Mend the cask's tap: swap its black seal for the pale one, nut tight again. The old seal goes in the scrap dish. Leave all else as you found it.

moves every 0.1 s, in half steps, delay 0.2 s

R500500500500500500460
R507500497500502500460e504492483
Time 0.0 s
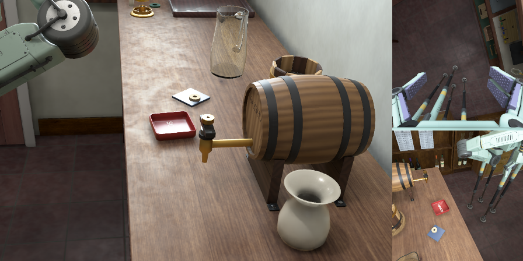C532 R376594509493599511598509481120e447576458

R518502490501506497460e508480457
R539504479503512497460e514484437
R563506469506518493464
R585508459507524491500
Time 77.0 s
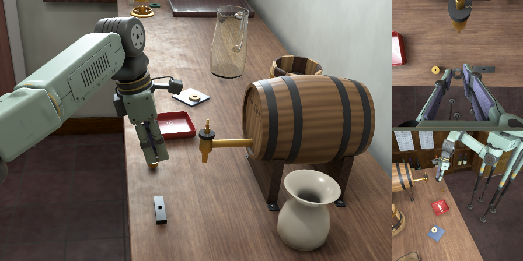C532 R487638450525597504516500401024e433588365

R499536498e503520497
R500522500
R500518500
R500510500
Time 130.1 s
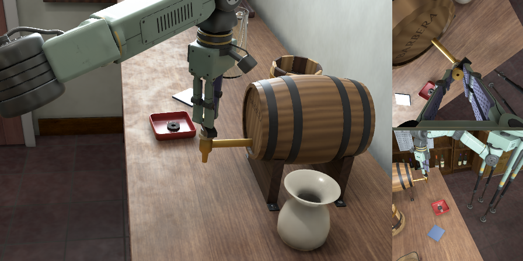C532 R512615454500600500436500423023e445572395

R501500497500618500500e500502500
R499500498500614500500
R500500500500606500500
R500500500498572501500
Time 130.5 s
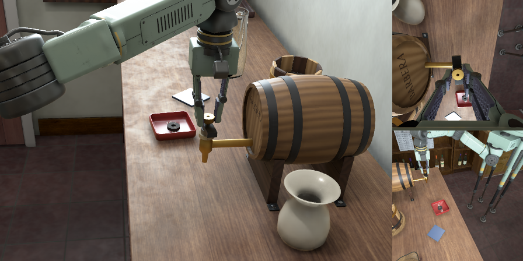C532 R512615454500600501400500495023e445572395

hold
R500500500500506500500
hold
hold
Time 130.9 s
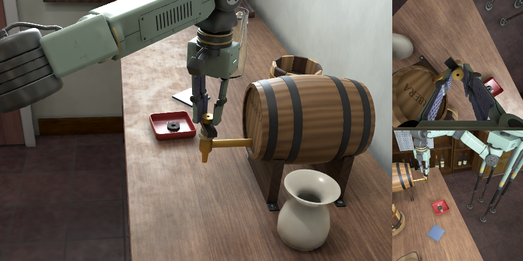C532 R512615454500600500410500544023e445570396

R500500500500498500513
hold
hold
hold
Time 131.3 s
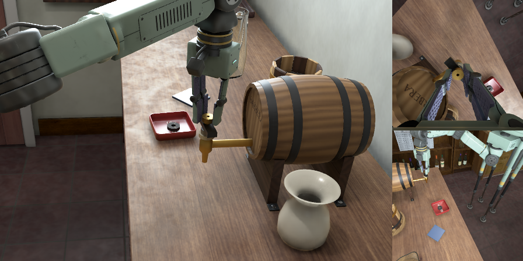C532 R512615454500600500411500545023e444570396

R500500500
hold
R500500500500494500500
R500500500500456500500
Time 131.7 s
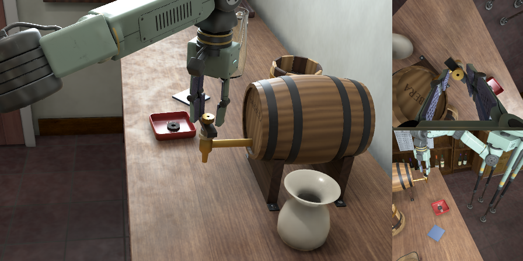C532 R512615454500600500410500544037e444570396

R500500500500412500500
R500500500500388500500
R500500500500386500500
R500500500500384500500
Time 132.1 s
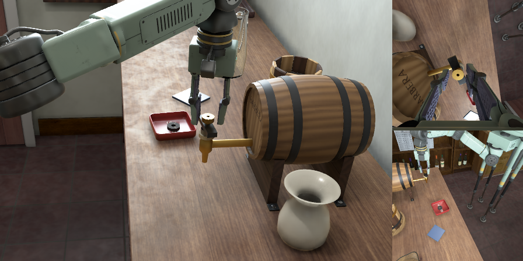C532 R512615454500600500400500505036e445572395

R500502500500384500500
R500500500499382498500
R500500500499384498500
R500500500500386500500
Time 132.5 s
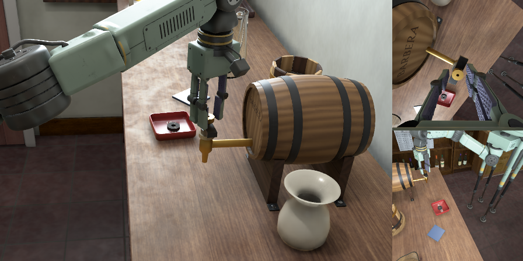C532 R512615454500600501428500430036e447576395

R500500500500382500500
R500500500500384500500
R500500500500382500500
R500500500500384500500
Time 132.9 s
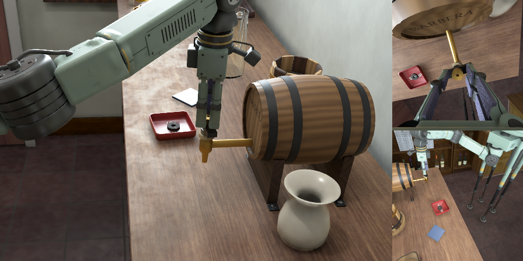C532 R512615454500600501502501400036e448579395

R500502500500382500500
R500500500499384498500
R500500500499384498500
R500500500500384500500e500496500
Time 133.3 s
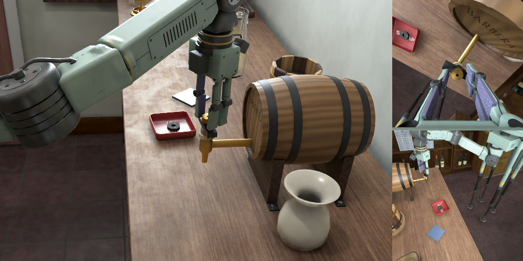C532 R512615453500600501575501434036e450582395

R500500500500382500500
R500500500500382500500
R500502500500382500500
R500500500500384500500e496490502
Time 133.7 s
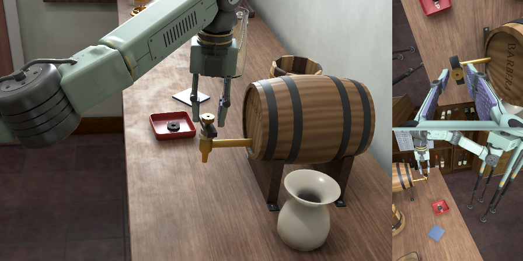C532 R512615454500600500600500510036e450582395

R500498500500382500500
R499498498499386498500
R500502500500384500500
R500502500500384500500e500496500
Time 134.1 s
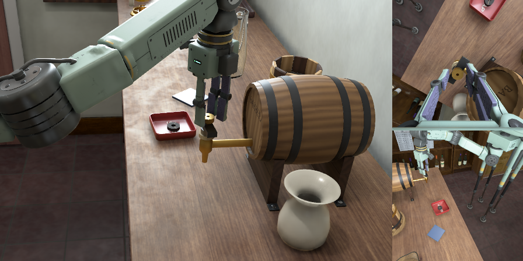C532 R512615453500600500560500580036e450582395

R501500502500392500500e496486502
R500498500499430498500
hold
hold
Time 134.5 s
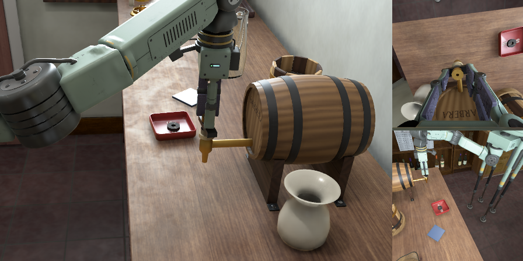C532 R512615454500600500487500599036e450582395

R500500500500500500485
hold
hold
hold
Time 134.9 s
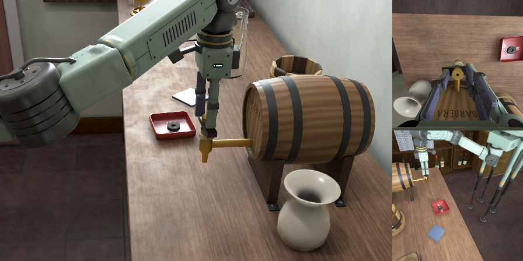C532 R512615454500600500482500598033e450582394

R500500500500508500500
R500500500501546502500
R500500500501588502497
R500500500500612500500
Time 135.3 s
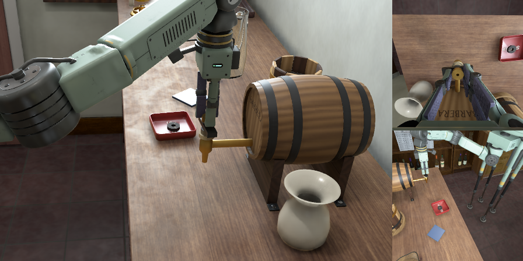C532 R512615454500600500486500599024e450582394

R500500500500616500500
R500500500500616500500
R500500500500614500500
R501500502500616500500
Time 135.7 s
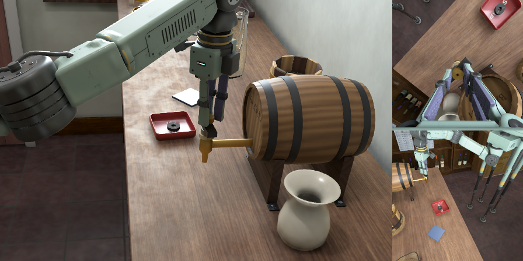C532 R512615453500600500560500580023e449580394

R501500502500614500500
R501500502500616500500
R501500502500618500500
R503500501500618500500e489474505
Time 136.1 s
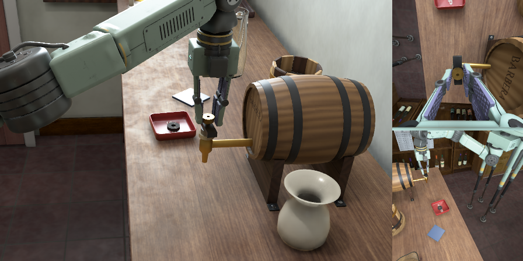C532 R512615453500600500599500512023e447576394

R503500501500616500500
R503500501500616500500e499496503
R503500501500616500500
R503500501500616500500e503506501
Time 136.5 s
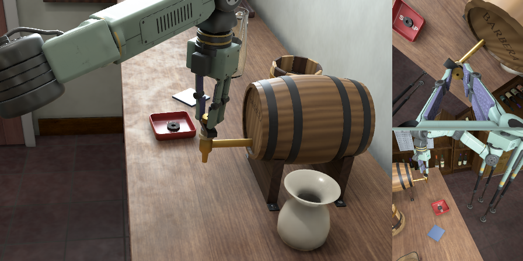C532 R512615453500600500576500434023e445572395

R503500501500616500500e502504499
R502500499500616500500
R502500499500616500500e500498500
R502500499500618500500e500504500
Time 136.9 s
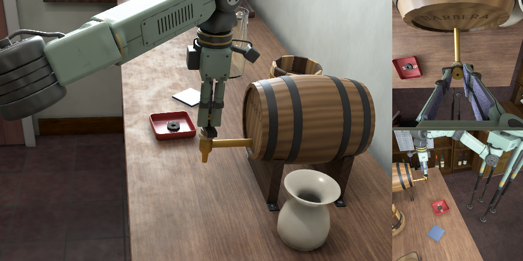C532 R512615454499600500504500400023e446573395

R502500499500618500500
R502500499499614498500e502502499
R502500499498616501500
R502500499500616500500e500500500
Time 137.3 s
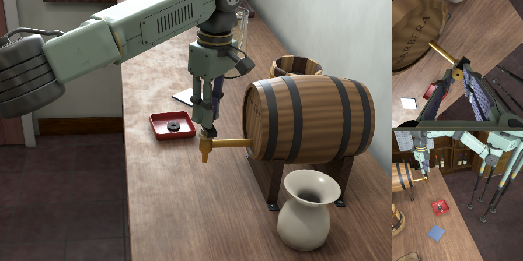C532 R512615454500600501429500430023e445572395

R501500497500618500500e502504499
R501500497500618500500
R499500498500608500500
R500500500500570500500
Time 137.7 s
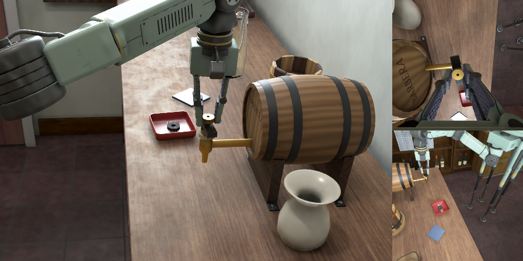C532 R512615454500600501400500505023e446573395

R500500500498530501500
hold
hold
R499500498500500500513
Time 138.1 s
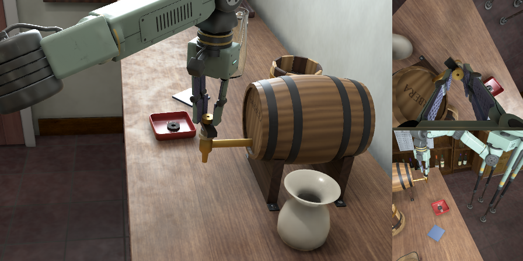C532 R512615454500600500411500545023e445570396

hold
R500500500
hold
R501500502500492500500
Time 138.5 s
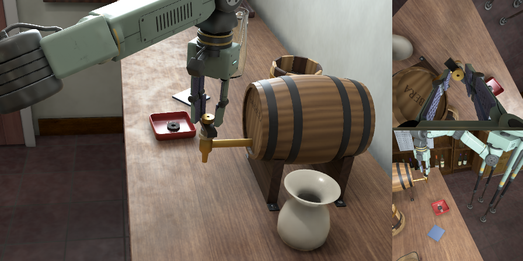C532 R512615453500600500411500545035e445570396

R500500500500454500500
R500500500500412500500
R500500500500388500500
R500500500500384500500
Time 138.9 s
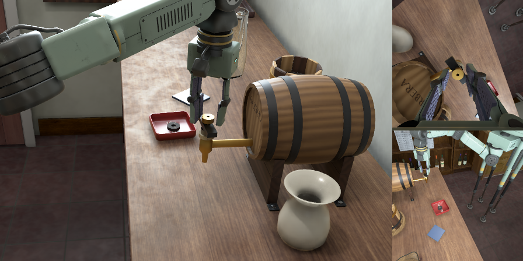C532 R512615454500600500403500525037e445571396

R500500500500382500500
R500502500500384500500
R500500500500384500500
R500500500500384500500
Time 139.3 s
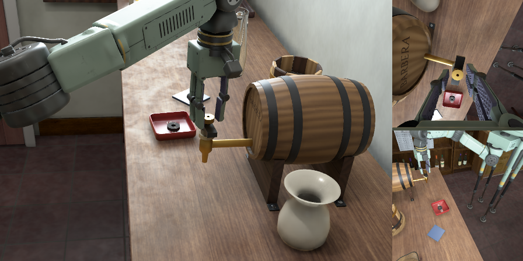C532 R512615454500600500416500446037e447575395

R500500500500386500500
R500500500500382500500
R500500500500384500500
R500500500500384500500
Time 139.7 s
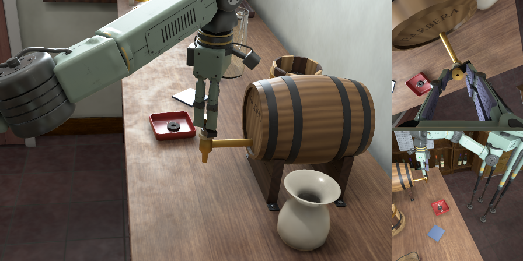C532 R512615454500600500482500402037e448578395

R500500500500386500500
R500502500500386500500
R500500500502382499500
R500500500500384500500e499502498
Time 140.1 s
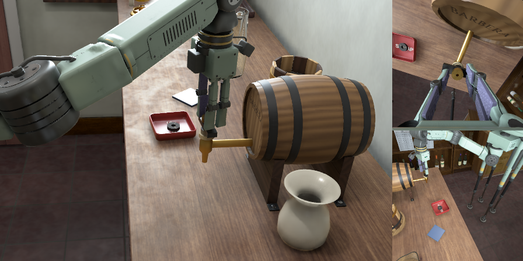C532 R512615453500600500560500420037e449581395

R500500500500384500500
R500500500500386500500
R500500500500384500500
R500500500500384500500e500500500
